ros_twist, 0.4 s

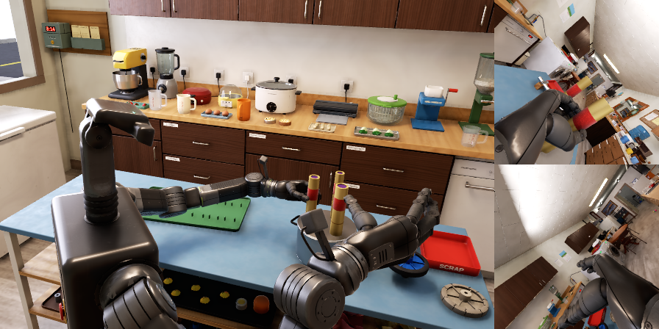R 398 -368 524, 67 73 12, 70 -68 22, 96, tips 15 -12 123, 21 106 124, 4 106 125, -13 107 122, -28 104 102. L 670 153 215, -1 -100 4, -100 1 -2, 27, tips 15 -26 124, 22 -68 125, 4 -68 125, -13 -68 122, -28 -65 110. Base. Camera -71 -755 821, 44 81 -40, 88 -47 3

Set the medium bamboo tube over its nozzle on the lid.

right_twist: {linear: {x: -0.001, y: 0.000, z: 0.000}, angular: {x: 0.00, y: 0.00, z: 0.00}}
right_gripper: {position: 0.096}
right_thumb: {thumb_x: 0.000, thumb_y: 0.000, thumb_z: 0.000}
right_index: {index_x: 0.000, index_y: 0.000, index_z: 0.000}
right_middle: {middle_x: 0.000, middle_y: 0.000, middle_z: 0.000}
right_ring: {ring_x: 0.000, ring_y: 0.000, ring_z: 0.000}
right_little: {little_x: 0.000, little_y: 0.000, little_z: 0.000}
left_twist: {linear: {x: 0.001, y: -0.007, z: -0.002}, angular: {x: 0.00, y: 0.00, z: 0.00}}
left_gripper: {position: 0.012}
left_thumb: {thumb_x: 0.000, thumb_y: 0.000, thumb_z: 0.000}
left_index: {index_x: 0.000, index_y: 0.000, index_z: 0.000}
left_middle: {middle_x: 0.000, middle_y: 0.000, middle_z: 0.000}
left_ring: {ring_x: 0.000, ring_y: 0.000, ring_z: 0.000}
left_little: {little_x: 0.000, little_y: 0.000, little_z: 0.000}
cmd_vel: {linear: {x: 0.000, y: 0.000}, angular: {z: 0.000}}
